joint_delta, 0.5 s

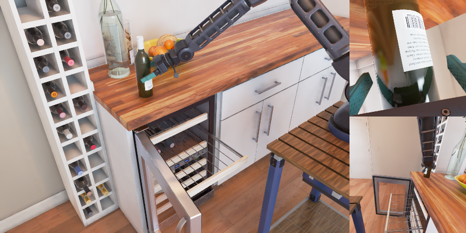R joints -11 43 32 94 -44 -11 14, 886 510 1029, 47 75 -47, -85 53 0, 110. Camera -268 1138 1651, 68 -47 -56, -59 -81 -4

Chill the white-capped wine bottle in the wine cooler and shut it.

R501501501500500501501452
